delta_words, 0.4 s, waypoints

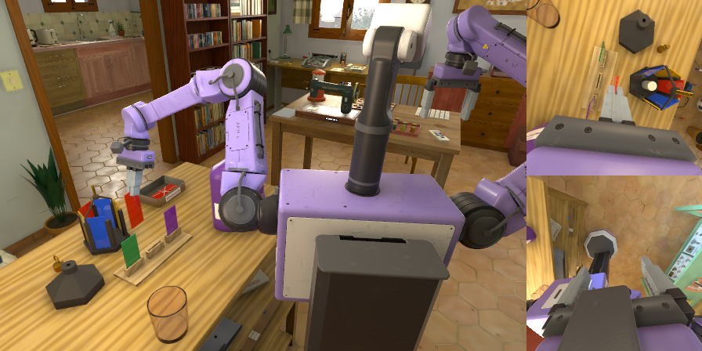R 483 258 833, 0 100 0, 100 0 -7, 94. L -369 488 803, -13 94 -31, -92 0 40, 2. Base. Camera 706, 1 47 88, 100 -1 0

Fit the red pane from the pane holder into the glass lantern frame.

R right 0 L left 71 up 53 away 25 ccw 7 close 2 B500500500
